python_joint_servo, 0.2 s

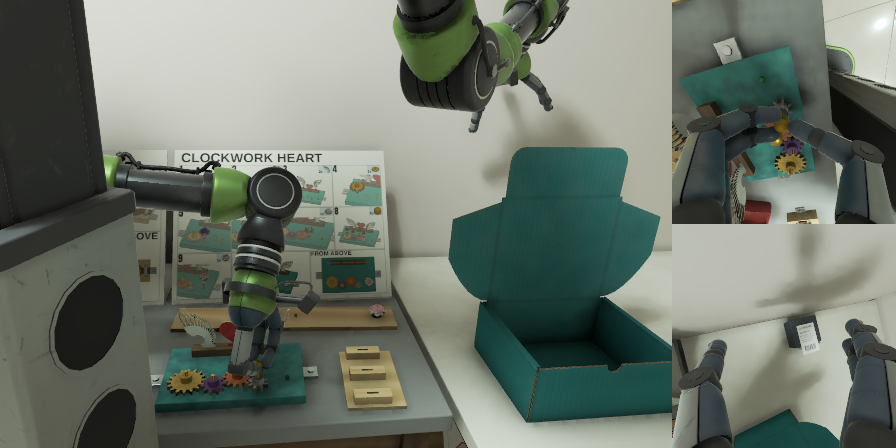R joints 22 37 78 32 -105 51, 730 -424 348, 56 -20 -81, 21 -91 37, 126, tips 0 -75 146, 12 74 147, -12 74 147. L joints -63 -2 85 36 -100 67, 175 -107 43, 0 1 -100, -100 -4 0, 7, tips 0 13 129, 12 -11 131, -12 -11 131. Torso joints 779. Base. Camera -356 -356 463, 91 24 -33, 27 -96 3
right.servo_j([0.390, 0.642, 1.370, 0.557, -1.839, 0.882])
right.gripper.move(0.126)
right.move_thumb(0.000, -0.075, 0.146)
right.move_index(0.012, 0.074, 0.147)
right.move_middle(-0.012, 0.074, 0.147)
left.servo_j([-1.107, -0.027, 1.476, 0.632, -1.740, 1.168])
left.gripper.move(0.007)
left.move_thumb(0.000, 0.013, 0.129)
left.move_index(0.012, -0.011, 0.131)
left.move_middle(-0.012, -0.011, 0.131)
torso.move(0.779)
base.move(0.000, 0.000, 0.000)

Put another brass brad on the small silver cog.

left.servo_j([-1.106, -0.025, 1.470, 0.632, -1.737, 1.164])
left.gripper.move(0.000)
left.move_thumb(0.000, 0.011, 0.127)
left.move_index(0.012, -0.009, 0.129)
left.move_middle(-0.012, -0.009, 0.130)
